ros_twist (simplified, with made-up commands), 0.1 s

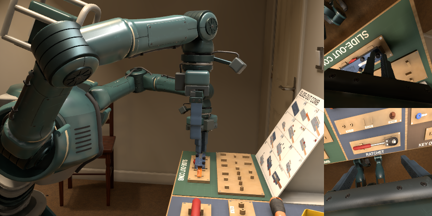R 414 -202 251, 0 0 -100, 0 -100 0, 110. L 445 345 46, 0 0 -100, 74 67 1, 16. Base. Camera 403 -1007 432, -7 98 -18, 100 8 2

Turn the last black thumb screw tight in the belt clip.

right_twist: {linear: {x: 0.000, y: 0.000, z: 0.000}, angular: {x: 0.00, y: 0.00, z: 0.00}}
right_gripper: {position: 0.110}
left_twist: {linear: {x: 0.000, y: 0.000, z: 0.000}, angular: {x: -0.03, y: -0.02, z: 2.23}}
left_gripper: {position: 0.016}
cmd_vel: {linear: {x: 0.000, y: 0.000}, angular: {z: 0.00}}
